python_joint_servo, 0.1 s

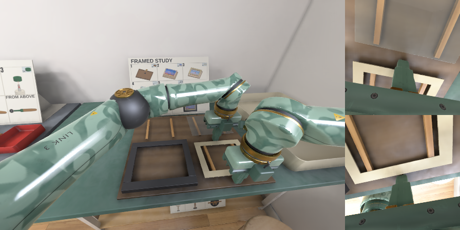R joints 129 35 -103 121 -108 96 -145, 467 -116 27, 0 0 -100, 34 -94 0, 0. L joints 115 -7 -91 55 -123 112 46, 616 -61 26, 2 1 -100, 35 -94 0, 0. Torso joints 124. Base. Camera 259 22 368, 79 21 -58, 26 -97 0
right.servo_j([2.244, 0.612, -1.792, 2.118, -1.881, 1.683, -2.539])
right.gripper.move(0.000)
left.servo_j([2.015, -0.114, -1.583, 0.966, -2.148, 1.955, 0.799])
left.gripper.move(0.000)
torso.move(0.124)
base.move(0.000, 0.000, 0.000)

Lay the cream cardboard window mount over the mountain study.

right.servo_j([2.240, 0.602, -1.794, 2.095, -1.881, 1.681, -2.551])
left.servo_j([2.014, -0.108, -1.580, 0.994, -2.150, 1.956, 0.822])
